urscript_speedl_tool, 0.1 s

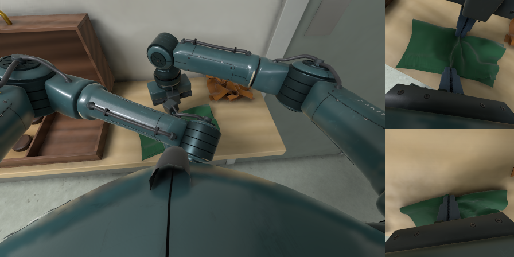R -62 435 368, 1 100 -1, 94 -1 35, 2. L -30 434 262, -20 84 51, 93 0 36, 3. Base. Head -5 55. Camera 1305, 0 82 57, 100 0 0

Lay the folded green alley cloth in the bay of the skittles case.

speedl(in_tool([0.000, 0.008, -0.064, -0.01, 0.03, 0.09]), a=5) # right
rq_move(243) # right
speedl(in_tool([0.034, -0.003, -0.052, -0.05, 0.01, 0.07]), a=5) # left
rq_move(242) # left
set_base([0.000, 0.000, 0.00])
set_head([0.00, 0.00])
